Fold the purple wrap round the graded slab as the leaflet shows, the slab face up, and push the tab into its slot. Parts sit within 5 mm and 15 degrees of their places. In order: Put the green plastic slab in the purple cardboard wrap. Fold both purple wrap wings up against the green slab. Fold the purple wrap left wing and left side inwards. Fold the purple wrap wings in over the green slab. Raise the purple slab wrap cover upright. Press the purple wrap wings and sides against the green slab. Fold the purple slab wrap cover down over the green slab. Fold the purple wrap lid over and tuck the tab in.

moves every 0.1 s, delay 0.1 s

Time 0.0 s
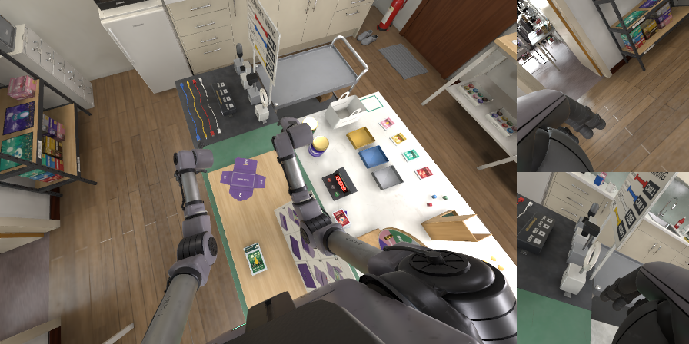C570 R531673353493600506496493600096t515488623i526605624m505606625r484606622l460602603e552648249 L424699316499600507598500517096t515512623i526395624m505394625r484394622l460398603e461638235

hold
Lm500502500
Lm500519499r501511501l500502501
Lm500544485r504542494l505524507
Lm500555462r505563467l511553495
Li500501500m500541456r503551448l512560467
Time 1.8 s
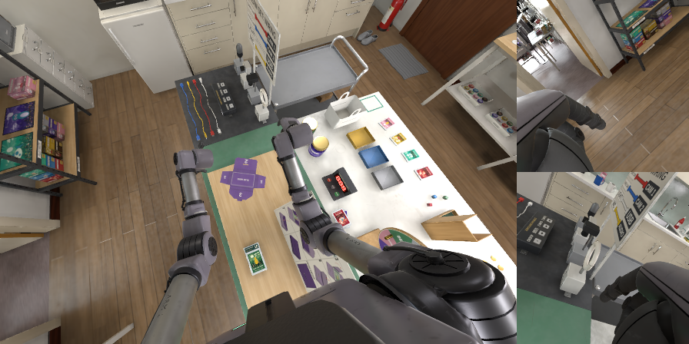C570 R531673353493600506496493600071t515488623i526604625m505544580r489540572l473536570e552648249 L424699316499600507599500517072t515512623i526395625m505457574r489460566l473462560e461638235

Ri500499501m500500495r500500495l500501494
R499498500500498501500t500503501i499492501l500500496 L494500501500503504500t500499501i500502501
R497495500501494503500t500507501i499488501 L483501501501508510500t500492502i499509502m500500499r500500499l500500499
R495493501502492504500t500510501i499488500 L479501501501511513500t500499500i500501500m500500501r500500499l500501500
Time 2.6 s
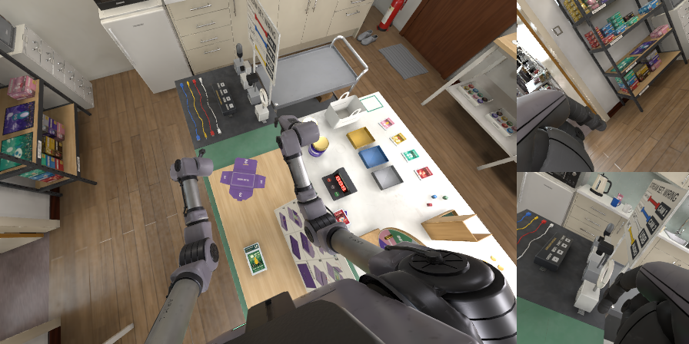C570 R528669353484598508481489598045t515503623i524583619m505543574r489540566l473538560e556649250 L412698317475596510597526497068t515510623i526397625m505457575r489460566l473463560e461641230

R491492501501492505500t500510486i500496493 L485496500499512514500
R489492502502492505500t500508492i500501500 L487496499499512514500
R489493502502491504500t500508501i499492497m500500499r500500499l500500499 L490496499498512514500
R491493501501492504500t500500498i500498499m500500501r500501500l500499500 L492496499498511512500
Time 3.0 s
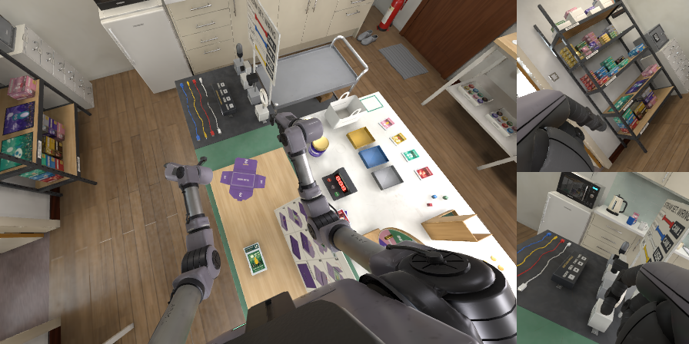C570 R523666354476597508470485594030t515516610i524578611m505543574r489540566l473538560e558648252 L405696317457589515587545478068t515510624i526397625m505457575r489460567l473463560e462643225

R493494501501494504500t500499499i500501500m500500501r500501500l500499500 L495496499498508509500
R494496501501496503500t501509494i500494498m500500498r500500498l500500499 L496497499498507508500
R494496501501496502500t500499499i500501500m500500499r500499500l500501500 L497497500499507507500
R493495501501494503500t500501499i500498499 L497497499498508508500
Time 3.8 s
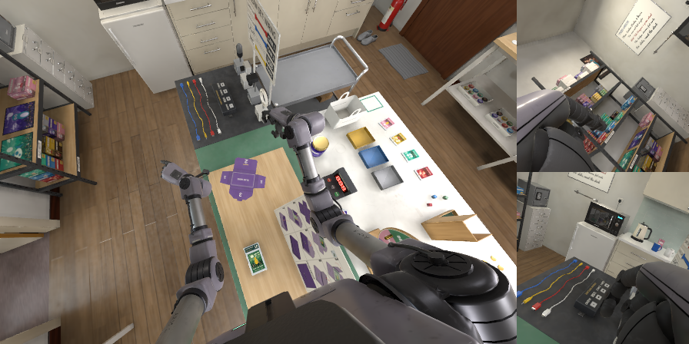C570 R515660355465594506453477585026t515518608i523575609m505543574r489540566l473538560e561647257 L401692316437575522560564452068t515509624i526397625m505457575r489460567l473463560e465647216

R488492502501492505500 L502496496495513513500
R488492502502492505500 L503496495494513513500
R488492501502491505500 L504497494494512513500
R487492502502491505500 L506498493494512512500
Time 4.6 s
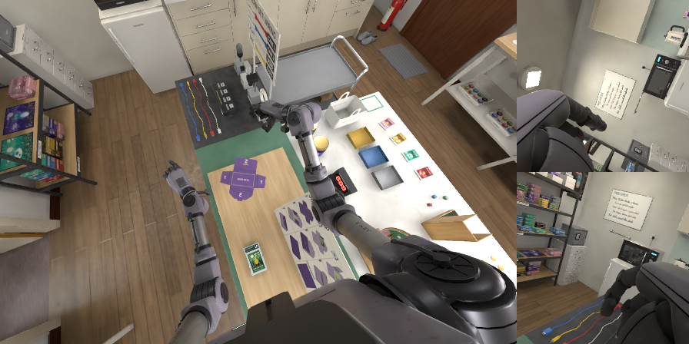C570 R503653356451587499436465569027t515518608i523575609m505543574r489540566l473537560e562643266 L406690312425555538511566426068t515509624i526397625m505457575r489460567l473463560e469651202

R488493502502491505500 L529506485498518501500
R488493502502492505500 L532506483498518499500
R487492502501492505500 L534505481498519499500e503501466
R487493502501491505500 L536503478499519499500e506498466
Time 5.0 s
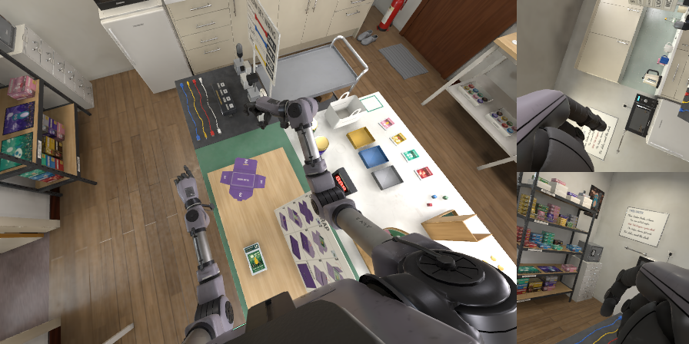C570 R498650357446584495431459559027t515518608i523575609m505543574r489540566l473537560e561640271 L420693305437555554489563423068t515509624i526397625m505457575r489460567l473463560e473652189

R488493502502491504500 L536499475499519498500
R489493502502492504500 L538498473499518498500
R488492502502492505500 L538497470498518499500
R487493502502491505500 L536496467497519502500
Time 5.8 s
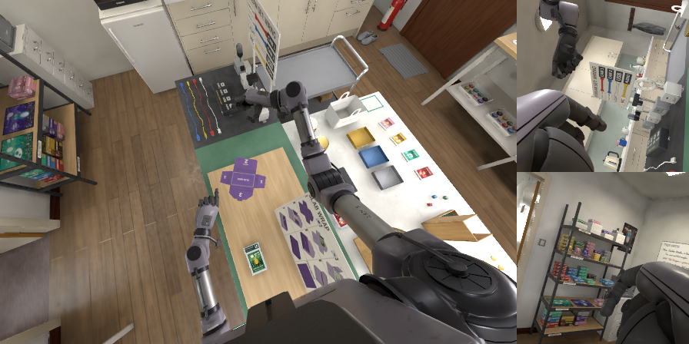C570 R486643358438576483424447537027t515518608i523575609m505543574r489540566l473537560e557631282 L451692280467558574446552434068t515509624i526397625m505457575r489460567l473463560e481647160

R489494502502492504500 L513500471494512512500
R490494502502492504500 L513500470494512512500
R490494502502491505500 L512499469494513512500
R492496502501491505500 L511499469493513511500
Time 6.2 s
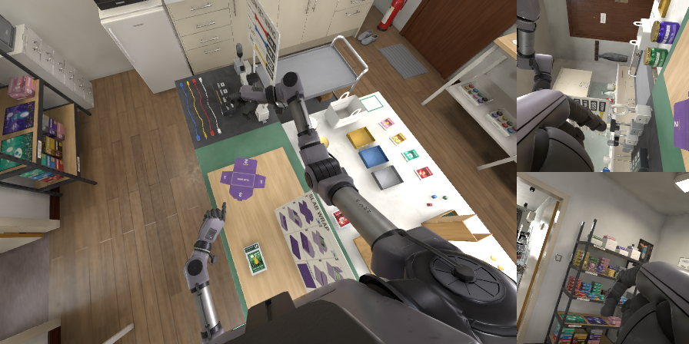C570 R482640359436573477424441525027t515518608i523575609m505543574r489540566l473537560e554625288 L457691267470560575426535443068t515509624i526397625m505457575r489460567l473463560e484642151

R493497502501492504500 L510498467493512511500
R494497502502492504500 L509497467493512511500
R494497502502491504500 L509497465492512511500
R496497502501494503500 L506497475494509508500
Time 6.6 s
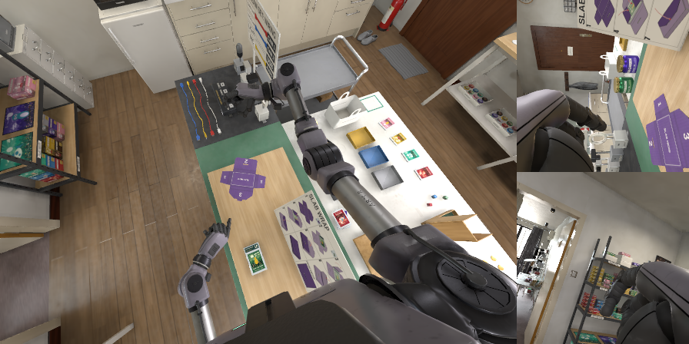C570 R478639360434569470426435514027t515518608i523575609m505543574r489540566l473537560e550615296 L461691252474563573412514456068t515509624i526397625m505457575r489460567l473463560e486636141

L502499490
R500500499500499500500
L500500501500500500500
hold
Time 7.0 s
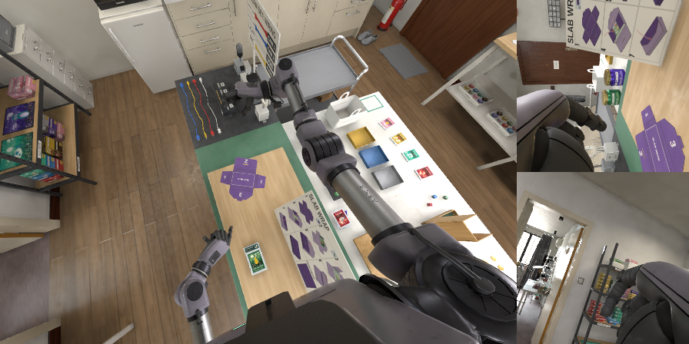C570 R478638360434568467426433510027t515518608i523575609m505543574r489540566l473537560e548608300 L462690247475564572409509460068t515509624i526397625m505457575r489460567l473463560e488633137

hold
B496498500
L500500500 B487492500
B475485499
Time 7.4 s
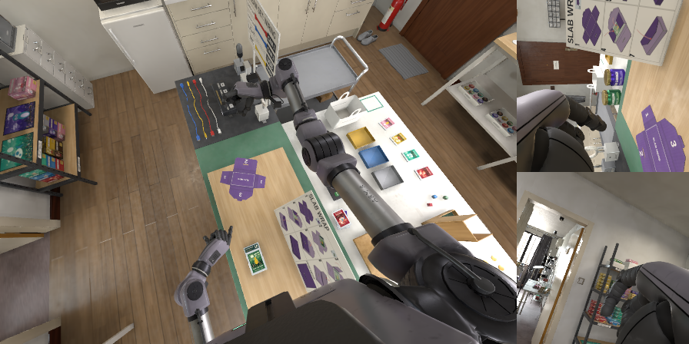C571 R473639364434568468426433510027t515518608i523575609m505543574r489540566l473537560e544609304 L458691252475564573409508461068t515509624i526397625m505457575r489460567l473463560e483634142

B463478499
B455474499
R501501500 B450471499
B448470498
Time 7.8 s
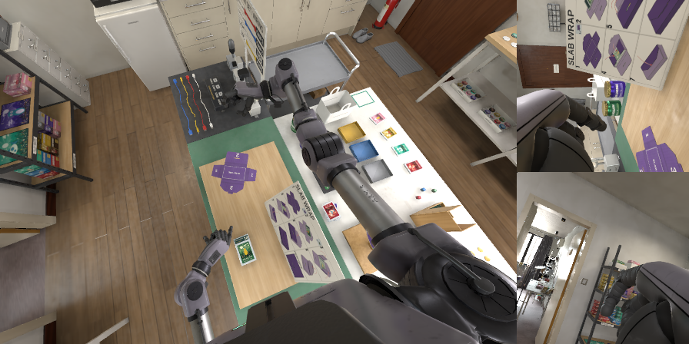C570 R473638358434568468426433511027t515518608i523575609m505543574r489540566l473537560e541608300 L457690246475564572408509461068t515509624i526397625m505457575r489460567l473463560e480633138

B451471498
B457474499
B466480500
B476487500
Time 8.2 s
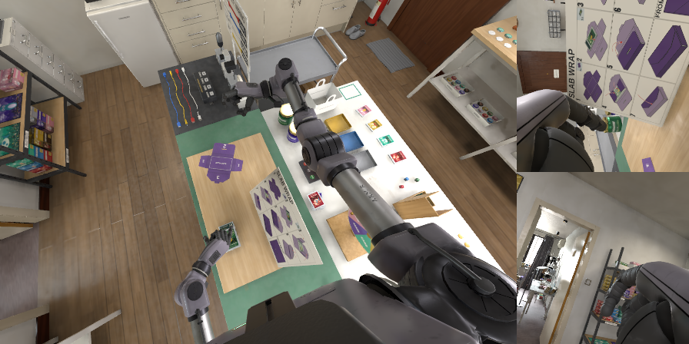C571 R469637362434568467426433510027t515518608i523575609m505543574r489540566l473537560e538606304 L454688250475564572409509460068t515509624i526397625m505457575r489460567l473463560e478632142

B488494499
hold
hold
hold
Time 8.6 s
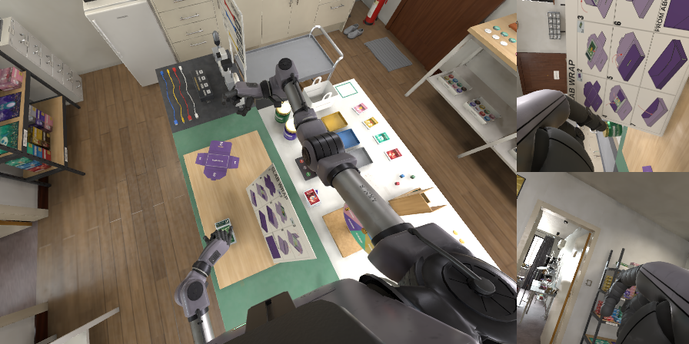C571 R472636361434568467426433510027t515518608i523575609m505543574r489540566l473537560e543605301 L457688249474564572409508460068t515509624i526397625m505457575r489460567l473463560e483631139

hold
hold
hold
R500502500 L500502500
R500507500e500507500 L500507500e500507500
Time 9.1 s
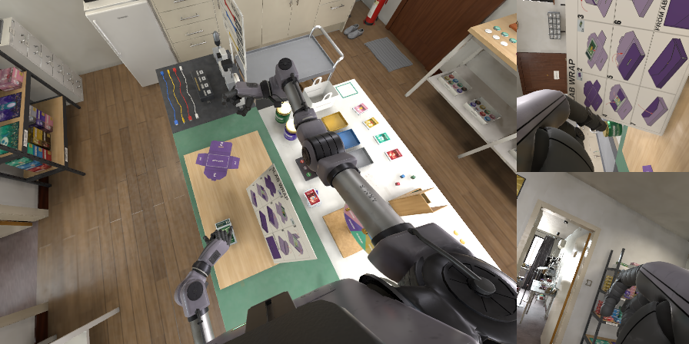C571 R473636361434568467426433510027t515518608i523575609m505543574r489540566l473537560e543605301 L458688249474564572409509460068t515509624i526397625m505457575r489460567l473463560e483631139

R500513500e500516500 L500514500e500515500
R500520500e500520500 L500519500e500520500
R500524500e499518501 L500523500e499521500
R500526500e499516502 L500525500e498521501
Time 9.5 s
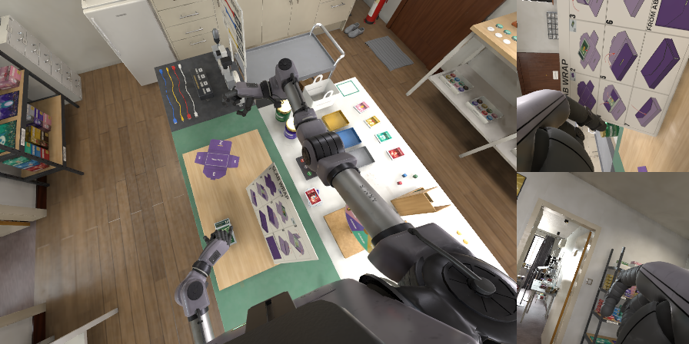C570 R474640363434568467426433510027t515518608i523575609m505543574r489540566l473537560e544609304 L458692251475564572409509460068t515509624i526397625m505457575r489460567l473463560e483635141

R500523500e499517501 L500523500e499521500
R500519501e500519500 L500520500e500520500
R500519500e500520500 L500520500e500520500
R500520500e500519500 L500520500e500520500
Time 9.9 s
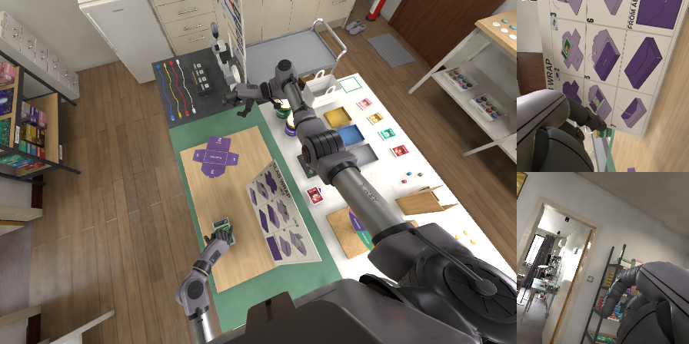C571 R473641361434568468426433511027t515518608i523575609m505543574r489540566l473537560e543607302 L457693249475564573408509461068t515509624i526397625m505457575r489460567l473463560e481635139

R500519500e500521500 L500519500e501520500
R500520500e500521500 L500520500e500521500
R500521500e500520500 L500520500e500520500
R500521500e500520500 L500520500e500520500
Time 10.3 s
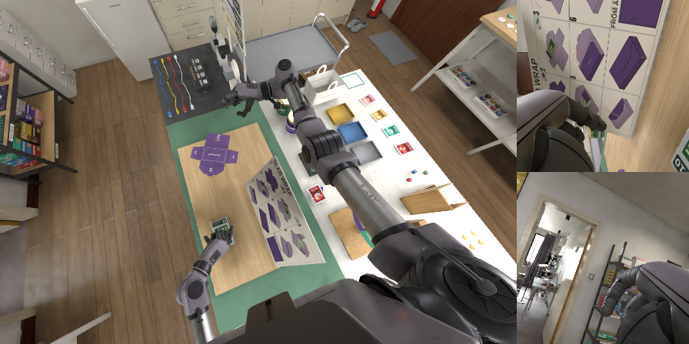C570 R473639362434568467426433510027t515518608i523575609m505543574r489540566l473537560e544605303 L458691249474564572409509460068t515509624i526397625m505457575r489460567l473463560e483633140

R500519500e500520500 L500519500e500520500
R500518500e500520500 L500519500e500519500
R500519500e500520500 L500519500e500520500
R500517500e501523499 L500516500e501519499
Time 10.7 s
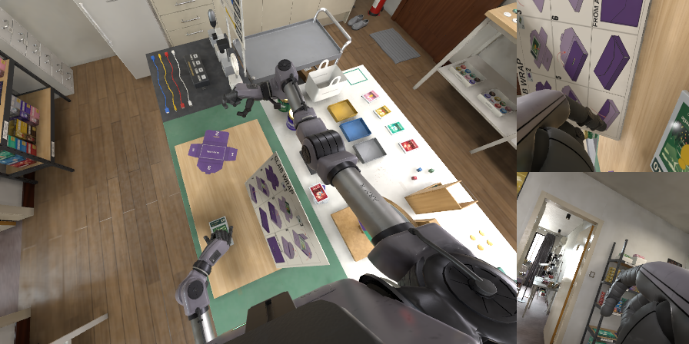C571 R472641362434568467426433510027t515518608i523575609m505543574r489540566l473537560e542607303 L457693250475564572409509460068t515509624i526397625m505457575r489460567l473463560e481634140

R500511500e501522498 L500511500e503516499
hold
hold
hold
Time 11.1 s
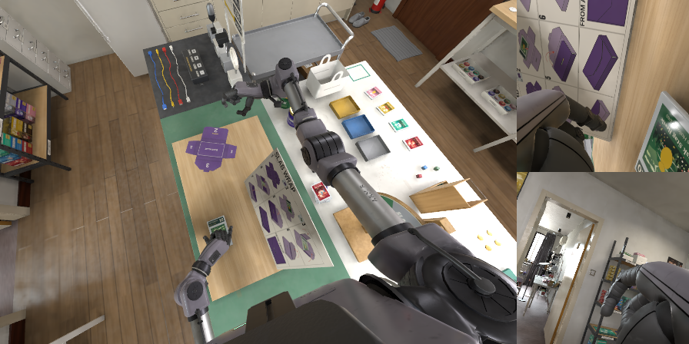C571 R468639359434568467426433510027t515518608i523575609m505543574r489540566l473537560e539608299 L454690246474564572409509460068t515509624i526397625m505457575r489460567l473463560e480634137

hold
hold
L498513498500499500500
L497526497
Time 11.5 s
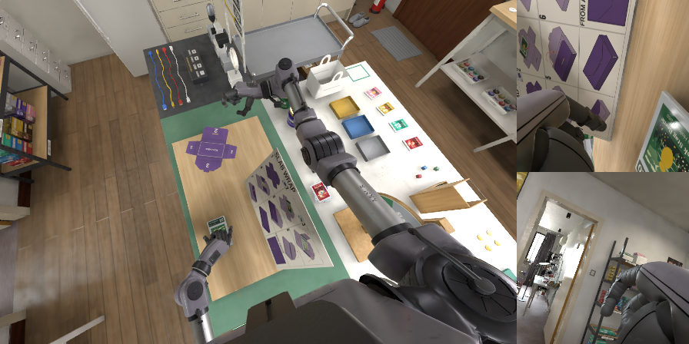C571 R468639359434568467426433510027t515518608i523575609m505543574r489540566l473537560e539608299 L454691246474564572409509460068t515509624i526397625m505457575r489460567l473463560e480634137

L498527498
L499523499
L500517500
L500511500
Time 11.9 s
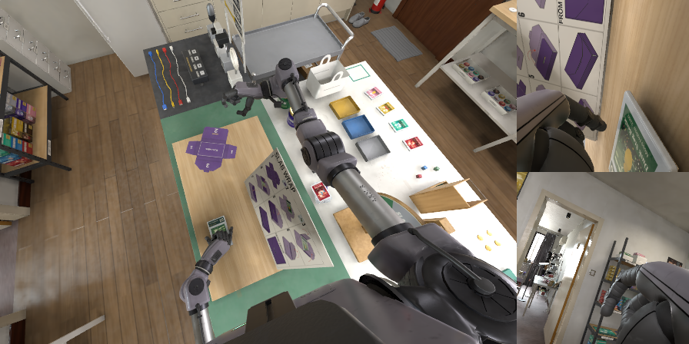C571 R468639359434568467426433510027t515518608i523575609m505543574r489540566l473537560e539608299 L453701246473564572409509459068t515509624i526397625m505457575r489460567l473463560e475636137

hold
hold
hold
Lt500496501i500503500
Lt500492501i499507500
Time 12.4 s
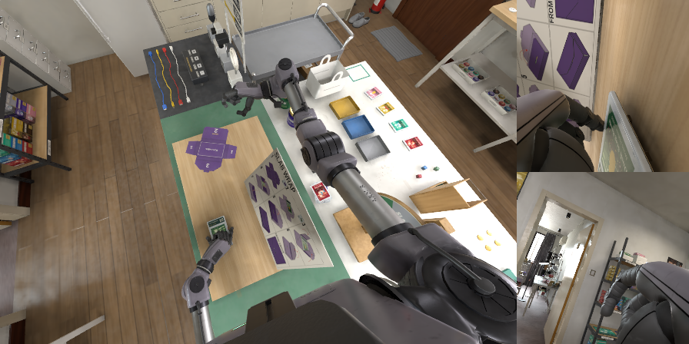C571 R468639359434568467426433510027t515518608i523575609m505543574r489540566l473537560e539608299 L453704246473564572409509459068t515509624i526397625m505457575r489460567l473463560e474637138

Lt500489501i499509500
Lt500490500i499509500
L500501500t500498501i500501500
Lt501503500i500505501m500500498r500500498l500500498
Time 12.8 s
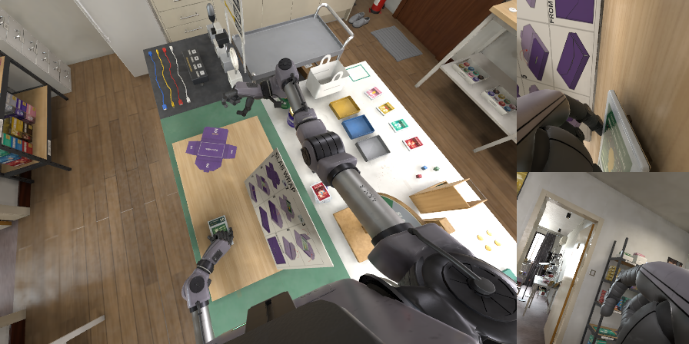C571 R468639359434568467426433510027t515518608i523575609m505543574r489540566l473537560e539608299 L453704245473564572409508459055t515501625i525405625m505457575r489460567l473463560e474637138

Lt500503500i499506501m500500497r500500497
Lt500498500i499507501m500500497r500500497l500500497
Lm500500497r500500497
Lm500500497r500500497l500500498
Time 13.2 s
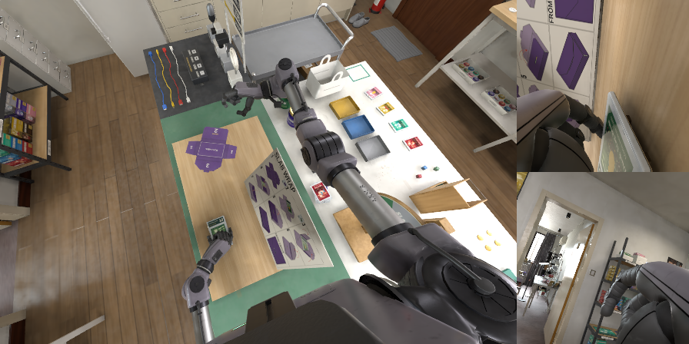C571 R468639359434568467426433510027t515518608i523575609m505543574r489540566l473537560e539608299 L453704246473564572409509459056t515504625i525409626m505457572r489460564l473462558e474637138

Lm500500497r500500497l500500498
Lm500500497r500499498l500500498
Lt501496501m500500497r500499498l500499498
hold
hold
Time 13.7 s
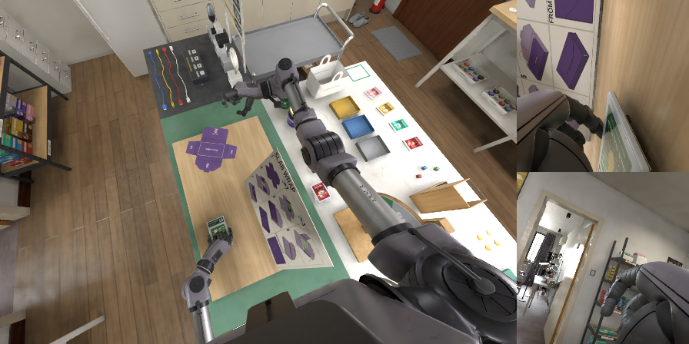C571 R468639359434568467426433510027t515518608i523575609m505543574r489540566l473537560e539608299 L453704246473564572409509459055t515503625i524409626m505456567r488459560l473462554e474637138

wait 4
L500497500
L500493500
L500490500
L499487501500501500500
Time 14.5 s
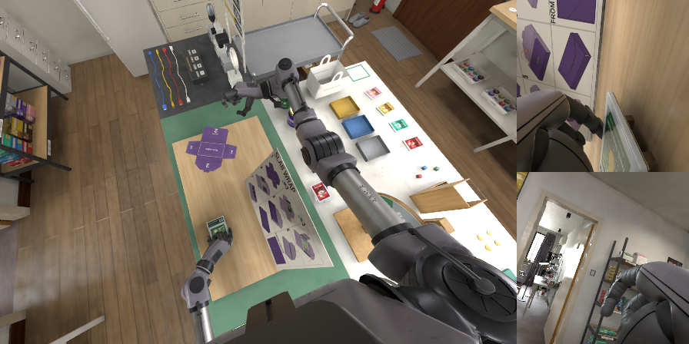C571 R468639359434568467426433510027t515518608i523575609m505543574r489540566l473537560e539608299 L453703245474564572409509459055t515503625i525409626m505456566r488459559l473462554e475636138

L494479503500507500500
L488472505500515500500
L483473507500518500500t499496500m500499500r500499500l500499499
L481477508500518500500
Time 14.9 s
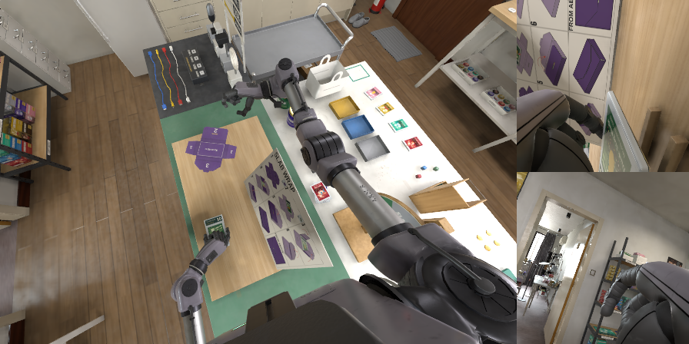C571 R468639359434568467426433510027t515518608i523575609m505543574r489540566l473537560e539608299 L451694247482564574405508470055t515503625i525409626m505456566r488459559l473462554e466637136

L481480509500519500500
L482483508500519500500
L483486508500518499500
L486489507500517499500
